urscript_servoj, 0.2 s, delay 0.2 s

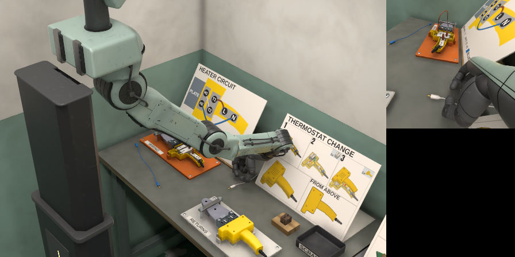R joints 9 39 35 35 -90 -78, 610 35 24, -38 4 -92, 30 95 -8, 6, tips 22 39 129, 24 75 131, 8 52 89, -14 48 80. Torso joints 739. Camera -674 -1139 1396, 56 62 -55, 74 -67 -1
servoj([0.1600, 0.6877, 0.6193, 0.6124, -1.5778, -1.3617])
rq_move(242)
set_thumb([0.022, 0.039, 0.129])
set_index([0.024, 0.075, 0.131])
set_middle([0.008, 0.052, 0.089])
set_ring([-0.014, 0.048, 0.080])
set_torso([0.739])

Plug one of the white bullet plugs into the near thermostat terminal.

servoj([0.1643, 0.5924, 0.7527, 0.6053, -1.6252, -1.3619])
set_thumb([0.022, 0.038, 0.129])
set_middle([0.008, 0.053, 0.089])
